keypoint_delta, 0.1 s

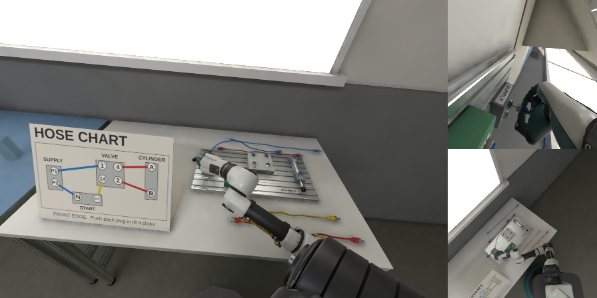R -24 487 510, -7 32 94, -100 -3 -6, 2, tips 18 35 106, 19 59 108, 6 45 63, -10 43 56, -22 42 51. Base. Head -41 36. Camera 565, 5 65 76, 100 -7 0

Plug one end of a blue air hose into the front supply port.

R501507501495499499504500500t503523484i505477483m500500500r500500500l500500500 B500500500
